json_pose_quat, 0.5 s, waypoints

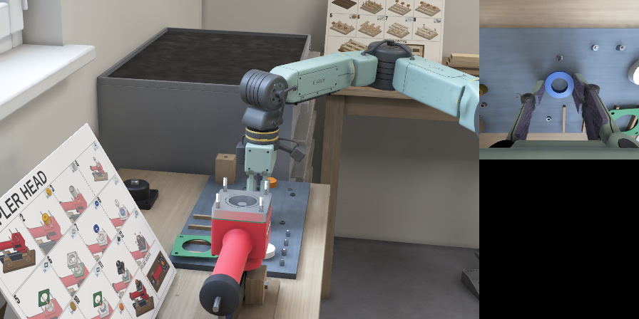R 663 -130 24, 0 0 -100, 26 97 0, 49. Base. Camera 869 1217 628, -11 -93 -34, -99 11 3
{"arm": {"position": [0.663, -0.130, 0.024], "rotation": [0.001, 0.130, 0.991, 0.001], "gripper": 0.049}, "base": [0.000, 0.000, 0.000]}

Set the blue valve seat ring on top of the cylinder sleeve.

{"arm": {"position": [0.665, -0.121, 0.052], "gripper": 0.039}}
